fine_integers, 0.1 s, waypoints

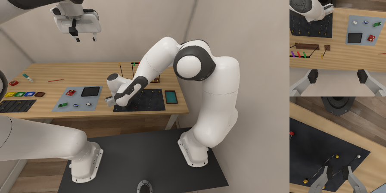R 375 134 51, 0 0 -100, -34 94 0, 19. L 532 258 483, 0 0 -100, 0 100 0, 80. Camera -89 -8 706, 62 -7 -78, -10 -99 0
37529,13353,5145,5395,-30919,64,1886,53198,25827,48293,0,-31415,-1,8000

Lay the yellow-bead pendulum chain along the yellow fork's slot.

37527,13251,4128,5322,-30934,5,1886,53200,25766,48287,-2,-31415,0,8000
